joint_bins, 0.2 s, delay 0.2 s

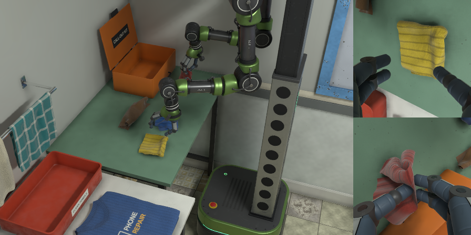R joints -17 -9 107 -15 -109 -41, 413 -121 140, 26 27 -93, 51 78 37, 0, tips 0 -7 142, 12 9 145, -12 10 145. L joints 29 -14 107 -6 -104 -29, 375 360 117, 46 0 -89, -89 -1 -46, 59, tips 0 38 145, 12 -37 147, -12 -38 147. Torso joints 799. Base. Camera -241 1843 1401, 27 -75 -60, -94 -35 1

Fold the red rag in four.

134 131 128 149 124 145 0 128 128 128 128 128 128 128 128 128 128 128 128 128 128 128 120 128 128 128 128 128 128 128 128 128 128 128 128 128
